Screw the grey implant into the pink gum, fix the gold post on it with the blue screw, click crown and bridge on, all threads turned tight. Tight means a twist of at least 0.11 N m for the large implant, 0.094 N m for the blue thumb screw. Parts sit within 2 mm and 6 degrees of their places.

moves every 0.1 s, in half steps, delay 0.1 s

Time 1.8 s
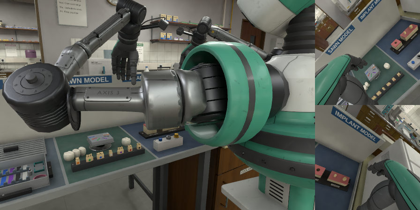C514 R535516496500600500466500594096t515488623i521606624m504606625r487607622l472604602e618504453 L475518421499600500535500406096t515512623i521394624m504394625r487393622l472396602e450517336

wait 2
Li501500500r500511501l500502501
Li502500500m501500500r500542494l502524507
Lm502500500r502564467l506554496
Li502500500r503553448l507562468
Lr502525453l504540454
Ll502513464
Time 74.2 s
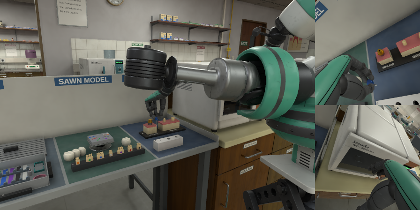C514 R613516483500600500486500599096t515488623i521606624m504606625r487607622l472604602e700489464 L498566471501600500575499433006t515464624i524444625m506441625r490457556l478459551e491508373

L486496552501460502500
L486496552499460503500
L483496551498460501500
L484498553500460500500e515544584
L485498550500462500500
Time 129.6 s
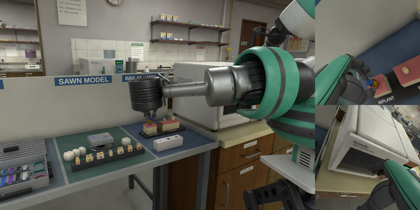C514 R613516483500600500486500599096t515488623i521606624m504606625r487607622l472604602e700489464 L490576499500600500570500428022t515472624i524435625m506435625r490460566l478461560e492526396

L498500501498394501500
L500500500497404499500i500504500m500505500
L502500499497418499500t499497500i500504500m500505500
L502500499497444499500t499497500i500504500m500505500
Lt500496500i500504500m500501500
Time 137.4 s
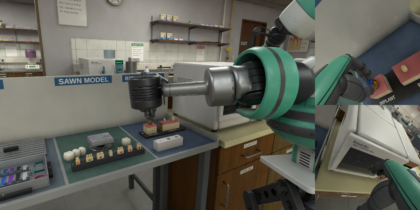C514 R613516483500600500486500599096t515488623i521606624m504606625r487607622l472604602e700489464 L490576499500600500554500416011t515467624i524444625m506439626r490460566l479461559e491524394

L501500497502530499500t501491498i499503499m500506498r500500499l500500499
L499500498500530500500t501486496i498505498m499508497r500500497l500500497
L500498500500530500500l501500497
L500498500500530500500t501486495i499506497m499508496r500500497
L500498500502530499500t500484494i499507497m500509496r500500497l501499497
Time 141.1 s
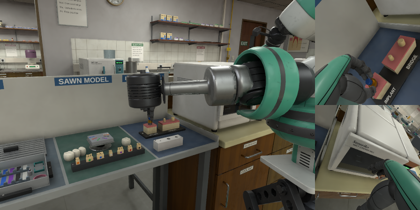C514 R613516483500600500486500599096t515488623i521606624m504606625r487607622l472604602e700489464 L490576497500600499521499402021t516471624i524436625m506434625r490459561l478460554e490522389

L501498502500422500500l500500503
L498496501501450502500i500499500l500500502
L500498500498476501500r500500502
hold
hold
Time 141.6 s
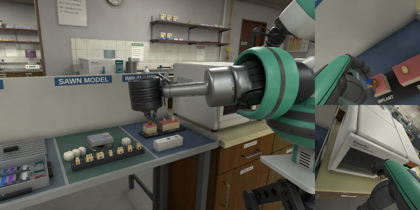C514 R613516483500600500486500599096t515488623i521606624m504606625r487607622l472604602e700489464 L491576498500600500563500422022t515472624i524435625m506435625r490460566l478460559e491525394

Ll501500501
hold
Ll501501501
L500502500
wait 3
L499498503500504500500t500497500i500503500m500504500
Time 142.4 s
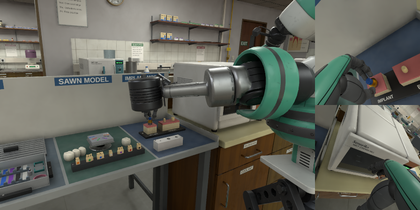C514 R613516483500600500486500599096t515488623i521606624m504606625r487607622l472604602e700489464 L490576498500600500563500422022t515472624i524435625m506435625r490460566l479461560e491525394

L496498504500508500500t500496500i500504500m500505500
L496498504502510499500t500496500m500505500
L498498501502512499500t500496500i500504500m500505500
L499498498500518500500t500496500i500504500m500506500
L500498500500524500500t500496500i500504500m500500499
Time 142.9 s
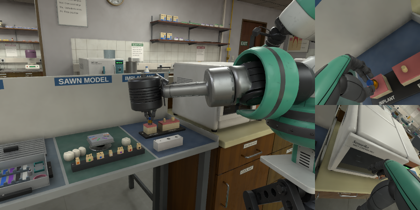C514 R613516483500600500486500599096t515488623i521606624m504606625r487607622l472604602e700489464 L490576499500600500557500418012t515467624i524440625m506440626r490460566l479461560e491525393

L500500500500528500500t500501500i500504500m500500499
L502500499500530500500i500504500
L500498500500530500500i500505500
L500498500502530499500t500494499i499502499m500503499
L500498500502530499500t501484495i498506497m499507497r500500497l500500498
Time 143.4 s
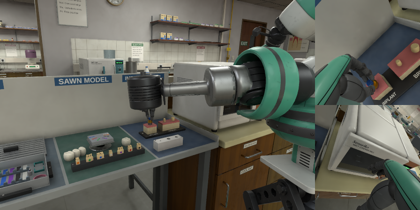C514 R613516483500600500486500599096t515488623i521606624m504606625r487607622l472604602e700489464 L490576499500600499535499406010t515468624i524445626m506440625r490460566l479461560e491523391

L499498498502530499500t502478492i497508496m499510495l501500497
L499498498500530500500
L498498501500530500500t501481493m500509496r500500497l501499497
L498498501500530500500t501479492i498509496m500510495
L500496500502530499500t501476490i498511495m500511495r500500497l500500498
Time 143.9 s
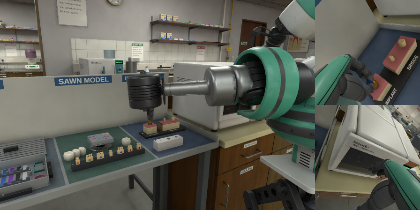C514 R613516483500600500486500599096t515488623i521606624m504606625r487607622l472604602e700489464 L490576498500600499509499400005t517464624i523446625m506442624r490460562l479461556e490523390

L500498500502530499500t500474489i498512495m500512495r500500497l500500498
L500498500501530502500l500500498e500498509
L500496500501530502500t498474489r500499497l500499498
L500496500500532500500m499511494l500499498
L501498502500532500500
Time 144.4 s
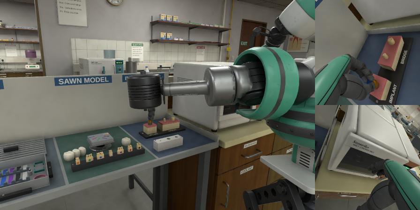C514 R613516483500600500486500599096t515488623i521606624m504606625r487607622l472604602e700489464 L490576498500600500483500401003t519463624i524446624m506442625r490459558l478460553e491523391

L500498500500530500500t496475488m499512493r500499498l500499498
L498496501500530500500
L499496503500530500500t495476489r500499499l500499499
L499496503500530500500
L499496503502530499500t493477489r500498499
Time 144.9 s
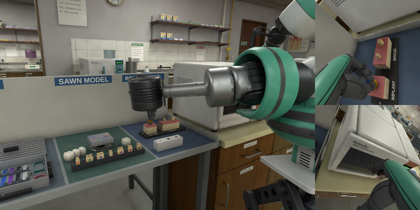C514 R613516483500600500486500599096t515488623i521606624m504606625r487607622l472604602e700489464 L490576498500600499458499409001t520461623i523447624m504443624r490458556l478459551e491525395

L499496503502524499500
L499496503500516500500t491477489i498510496
L501496502500510500500
L501496502500510500500t489478489
L501496502500510500500
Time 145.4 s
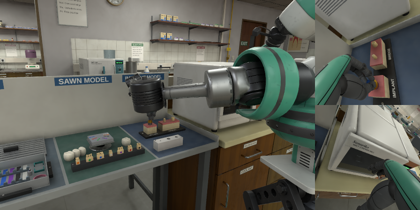C514 R613516483500600500486500599096t515488623i521606624m504606625r487607622l472604602e700489464 L490576498500600500444500417000t521461623i524448624m504443624r490457556l478458551e492527399

L501496502500510500500t488478489i497508496m501512494
L502496504500510500500
L502496504500512500500t486478489
L500500500500498500500
hold
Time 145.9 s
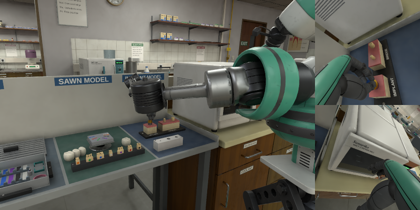C514 R613516483500600500486500599096t515488623i521606624m504606625r487607622l472604602e699489464 L490576498500600500437500422000t521460623i524447624m504444624r490457556l478458551e493528400

hold
hold
hold
L500500500497496499500t494486494i498505498m501508496
L502500499497492499500t497497499i500501499m501502499
L501500497498486501500t500501500i500499500m500499500
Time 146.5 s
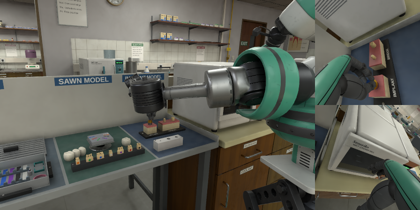C514 R613516483500600500486500599096t515488623i521606624m504606625r487607622l472604602e700489464 L490576498500600501442501419000t521460623i524447624m504443624r490457556l478458551e492527399

L503500496500480500500t500502500i500499500m500499500
L502500495500460500500t499502500i500498500m499498500
L501500497497440499500t499503500i500497500m500498500
L501500497497424499500t498507501i501491501m500494500r500501502l500501501
L501500497500414500500t496507501i501489501m501493500r500504504l501503503
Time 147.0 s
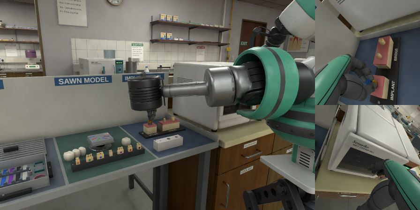C514 R613516483500600500486500599096t515488623i521606624m504606625r487607622l472604602e700489464 L490576497500600500471500404007t521464623i524444624m503439625r490457556l478458551e491524393

L502500499500408500500t495506501i500491501m501493500r500501505l501502505
L503500501500404500500i499496500m503497500r500501503
L501500502500402500500i499500500m502501500r500500506l500500502
L499498503500400500500t499501500m502503500l500499503
L499498503500408500500t499501500r500501505
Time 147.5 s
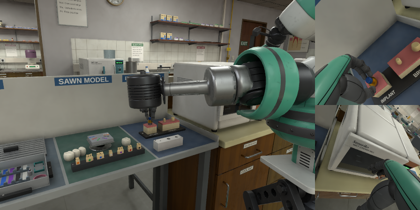C514 R613516483500600500486500599096t515488623i521606624m504606625r487607622l472604602e700489464 L490577497500600500548500412022t516471624i524435625m506433625r490459563l478461556e490522390

L498498501498420501500l500500503
L499500498498444501500
L500500500498472501500
L500500500
Ll501500501
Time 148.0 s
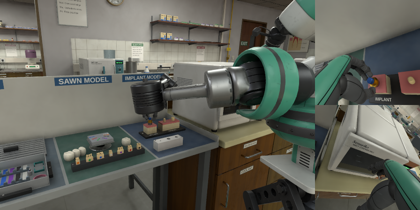C514 R613516483500600500486500599096t515488623i521606624m504606625r487607622l472604602e699489464 L490576497499600501584501446021t515471624i524435625m507435625r490460566l478461559e492529399

hold
Lt500498500i500502500m500502500
L499498503499502498500t500495500i500504500m500504500
L496496506498506496500m500504500
L496496506499510498500t500496500i500504500m500504500
L499498503499512498500t500496500i500504500m500504500
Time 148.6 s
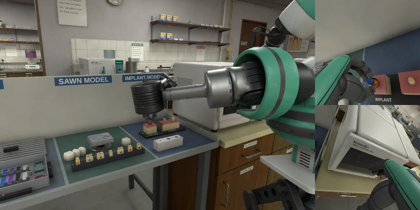C514 R613516483500600500486500599096t515488623i521606624m504606625r487607622l472604602e700489464 L490576498500600500583500444015t515468624i524438625m507438625r490460566l479461560e493529400

L502498499500518500500t499500500i500504500m500504500
L500498500500526500500t500501500i500505500m500505500
L500498500500530500500t500499500i500501500m499500500
L502500499500530500500t501488497i499504499m499504498r500500499l500500499
L504500498502530499500t502477492i498509496m499508495r500500497l500500497
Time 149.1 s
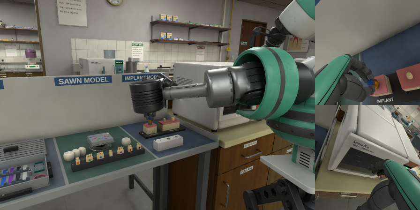C514 R613516483500600500486500599096t515488623i521606624m504606625r487607622l472604602e700489464 L489576498500600499572499430010t515467625i524442626m506442626r490460566l479461560e492527397

L502498499502530499500m500509495
L500498500500530500500t502481493i498510496m500510496r500500497
L500498500500530500500t501482493r500500497l501500498
L500496500502530499500t500482493l501499498
L503498501502530499500t499482493r500500497l501499498
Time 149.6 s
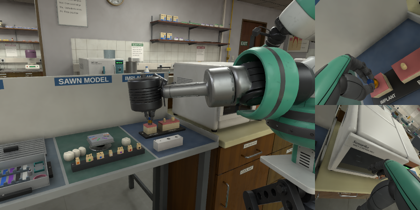C514 R613516483500600500486500599096t515488623i521606624m504606625r487607622l472604602e700489464 L489576498500600499551499414006t517464624i524443625m506443625r491460562l479461557e491525393

L503498501500530500500t498482493r500500497l500500498
L503496501500530500500t497479491i497511495m500509495l500500498
L503496501502530499500t497476490i497513495m500510495r499500497l500500498
L503496501502530499500t497474488i497515494m500511494r499499498l500500498
L504496500502524499500t496474488l500499498
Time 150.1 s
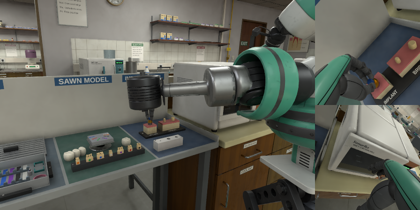C514 R613516483500600500486500599096t515488623i521606624m504606625r487607622l472604602e699489464 L489576498500600499528499404005t519463624i524442625m506444625r491460559l479460553e490523390

L505496502500516500500
L505496502500512500500t495475489r500499499l500499499
L505496502500510500500
L505496502501510497500
L505496502501510497500t494475489m499509495r500498499
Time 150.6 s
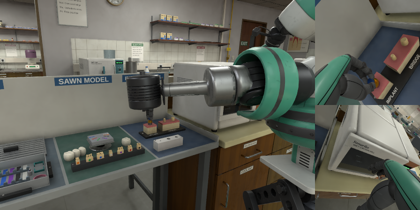C514 R613516483500600500486500599096t515488623i521606624m504606625r487607622l472604602e699489464 L489576498499600499514499401004t519463624i526442625m506445625r490459557l478459551e490523390

L505496502500510500500
L505496502500510500500
L504496503500510500500
L504496503499510498500t493476489m501510494
L504496503500510500500
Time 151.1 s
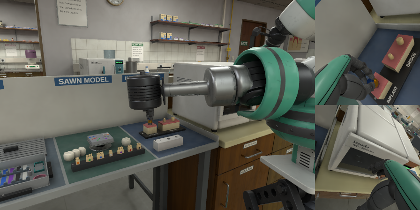C514 R613516483500600500486500599096t515488623i521606624m504606625r487607622l472604602e700489464 L489576498499600499505499400003t519462624i526443625m504445624r490457556l478459551e490523390

L504496503502512499500
L505496502502520499500
L505496502499524498500e500498509
L506494504499522498500t491476489m501509495
L506494504500516500500
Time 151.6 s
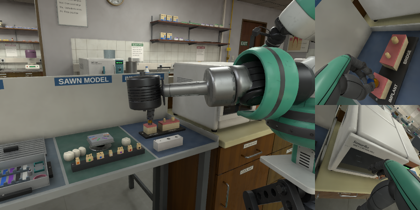C514 R613516483500600500486500599096t515488623i521606624m504606625r487607622l472604602e699489464 L489576498499600499492499400003t519462624i526443625m505446624r490457556l478459551e490523391

L507494501500514500500
L509494500500512500500m500506496
L509496500499512498500t511477490m499510495
L510496497499512498500t512479491
L510496497499518498500i495514495m499510495
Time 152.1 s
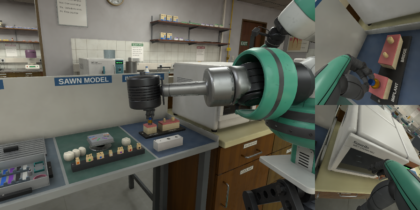C514 R613516483500600500486500599096t515488623i521606624m504606625r487607622l472604602e699490464 L489576499499600499481499402000t506454620i526444625m507447623r490457556l478459551e491523392

L505502493498526501500t511484493
L504502494497530499500t511486494i497508497m498511494
L504504494497528499500i498508497m498512494
L504504494497518499500t511484493i498509496
Lt511483493m498513493
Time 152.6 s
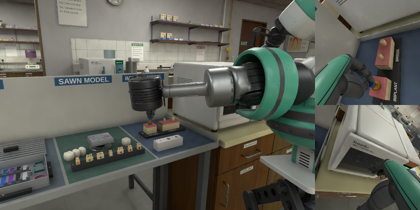C514 R613516483500600500486500599096t515488623i521606624m504606625r487607622l472604602e700490464 L489575499500600500461500408000t506453620i523448624m507444625r490457556l478459551e491525395

L503504492498502501500t511482492i498510496m498514493
Lm499514493
L501504493
L502498499500500500500t512482492
hold
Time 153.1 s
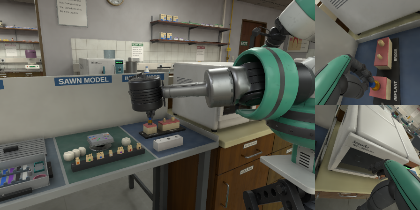C514 R613516483500600500486500599096t515488623i521606624m504606625r487607622l472604602e699490464 L490575499499600500458500409000t506453620i523449624m506444626r490457556l478459551e491525396

L501500497
hold
L502498499500500500500
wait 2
Lt511482491m499513493
hold
L501502497498498501500t511486492i499506497m499510494r500500501
L501504493496494500500t510499498i500497500m500501498r500502503l500501501
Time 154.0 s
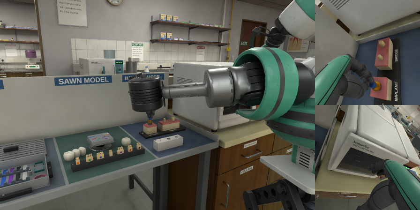C514 R613516483500600500486500599096t515488623i521606624m504606625r487607622l472604602e699490464 L490575499499600501458501409000t506453621i522451624m506445626r490457556l478459551e491526396

L502506490496490500500t508515502i502488501m500491500r500502505l501502505
L502506490497484499500t507521503i502485502m500488501r500502508l501502508
L503506492497470499500t509523505i502484503r500501507
L502506495497450499500t508518504i500491501m500495501
L500502500498430501500t503505502i499497500
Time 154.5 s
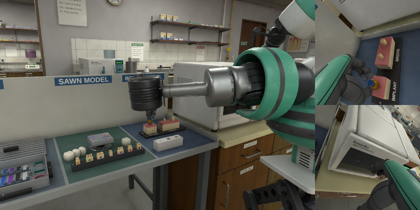C514 R613516483500600500486500599096t515488623i521606624m504606625r487607622l472604602e699490464 L490576498500600499474499404024t514473623i525435626m506433626r490460565l479461559e491524392

L500502500498416501500t500498501i499501500m501501500r500500501
L503500501500406500500t498495500
L502500499500402500500
L500500500500406500500
L498498501500418500500t500499500
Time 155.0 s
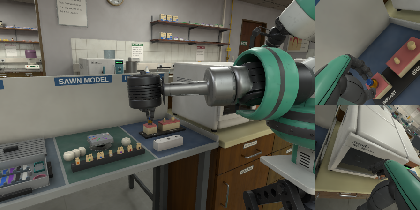C514 R613516483500600500486500599096t515488623i521606624m504606625r487607622l472604602e699490464 L490576498500600499539499408024t515473624i524435626m507434626r490460566l479461559e490523391

L498500501498438501500t500499500m500501499
L500500500498466501500t500499500
hold
hold
L500500500504504504500t500498500i500503500m500502500
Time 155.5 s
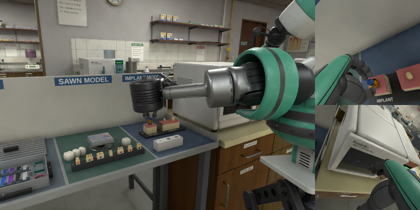C514 R613516483500600500486500599096t515488623i521606624m504606625r487607622l472604602e699490464 L490576498501600499575499433022t515472624i524435626m507435625r490460566l479461559e492527397

L501500502508508507500t500495500i500506500m500505500
L501500502506510508500i500506500
L502500499502512504500t500495500i500506500m500505500
L500498500500518500500t500496500i500506500m500505500
L500498500500524500500t500496500i500506500m500505500
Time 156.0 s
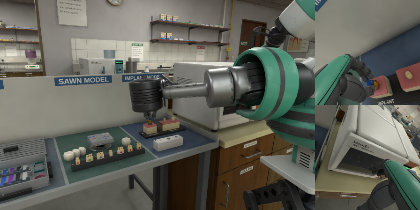C514 R613516483500600500486500599096t515488623i521606624m504606625r487607622l472604602e699490464 L490576499496600503570505429012t515467624i524441626m507440625r490460566l479461559e491526395

L500498500502528499500t500499499i500502499m500501499
L501500497502530499500t501489496i499505497m499504497r500500499l500500499
L501500497500530500500t502478492i498509496m499509495r500500497l500500497
L499498498500530500500t502472488i497513494m499513493
L500496500500530500500t501478491i497512496m499511495r500500497
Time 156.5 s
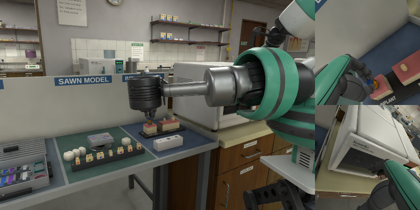C514 R613516483500600500486500599096t515488623i521606624m504606625r487607622l472604602e699490464 L490576498497600504552505414006t516464624i524444625m506442625r490460565l479461558e491523391

L500496500502530499500t499483493i498509496m500509496r500500497l501499498
L500496500502530499500t499484494l501499498
L500496500502530499500t499482493i498509496m500509496r500500497l501499498
L500496500500530500500t497483494r500500497l500500498
L500496500500530500500l500500498
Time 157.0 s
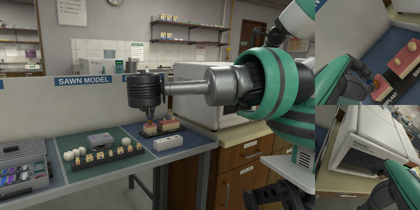C514 R613516483500600500486500599096t515488623i521606624m504606625r487607622l472604602e699490464 L490576498499600504528505404004t519463624i524445625m506442625r490460561l479460555e490522388

Li498508497r500499497l500500498
L500496500502508499500t496481492i497509497m501509496
Lt496478490i497510496m500510495l500499499
Lt496475488i497511495m500512494r499499499l500499499
L500498500t496476489
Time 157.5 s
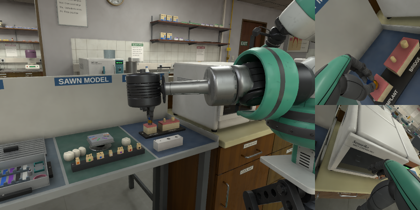C514 R613516483500600500486500599096t515488623i521606624m504606625r487607622l472604602e699490464 L490576498500600505514505401004t519463624i523446625m506443625r491459557l479460552e490521388

L500498500501506502500t495476489r499499499l500499499
L500498500500518500500r500498499
L500498500500526500500
L500498500500530500500
L500496500500532500500t493476489
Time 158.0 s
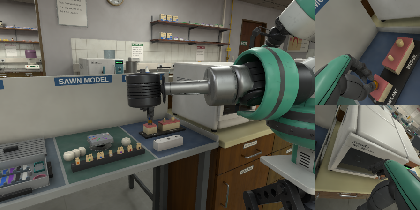C514 R613516483500600500486500599096t515488623i521606624m504606625r487607622l472604602e699490464 L490576498500600505500505400003t520463624i524445625m505443625r490457556l478458551e490521388

L500496500500532500500
L500496500500524500500
L503496501500514500500t491476489
hold
hold
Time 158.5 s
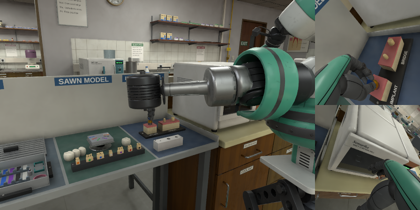C514 R613516483500600500486500599096t515488623i521606624m504606625r487607622l472604602e699490464 L489576498500600505483505402003t520463624i524445625m505444624r490457556l478458551e490522389

Lt489476488
Lt495483493i498509497m501508496
Lt497494498i499503499m500503499
L502494499t500501500i500499500m500499500
Lt499501500i500499500m500498500
L502490499t499501500i500498500m500497500
L502484499t499501500i500498500m500498500
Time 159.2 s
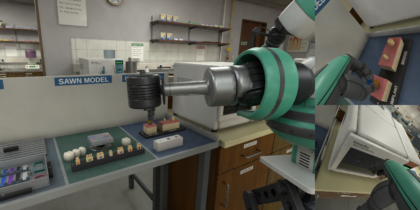C514 R613516483500600500486500599096t515488623i521606624m504606625r487607622l472604602e699490464 L490576498501600505483505402007t521465624i524443625m505442625r490457556l478458551e490522389

L498476496t499505500i500493500m500495500r500501501l500501501
L489470487498500501500t497512500i500488500m500489500r500501502
L478468473t496516500i500484500m501484500r500502506l501502505
L459484449498500501500t496516500i500484500m501484500r500501504l500501504
L445504429496500500500r500503505l501501506
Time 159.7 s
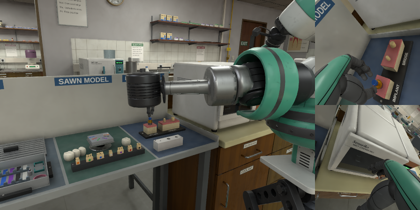C514 R613516483500600500486500599096t515488623i521606624m504606625r487607622l472604602e699490464 L488570496500600504483504402028t518475624i524431625m505431625r490458558l478459552e490520387

L434518417r500502503l500501504
L432520417r500501503l501501503
L436522420496500502500r500500502l500500502e507472452
L441522426e508478462
L449524438497500499500r500499502l500500501e506486472
